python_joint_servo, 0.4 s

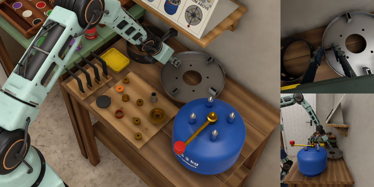R joints -17 64 -7 86 27 -2 -14, 718 114 56, 54 2 -84, 4 -100 1, 37. Torso joints 391. Camera -5 -518 1214, 38 43 -82, 73 -68 -2
arm.servo_j([-0.292, 1.116, -0.129, 1.493, 0.476, -0.030, -0.252])
arm.gripper.move(0.037)
torso.move(0.391)

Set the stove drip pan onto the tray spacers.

arm.servo_j([-0.390, 1.028, -0.185, 1.614, 0.507, -0.048, -0.222])
arm.gripper.move(0.027)
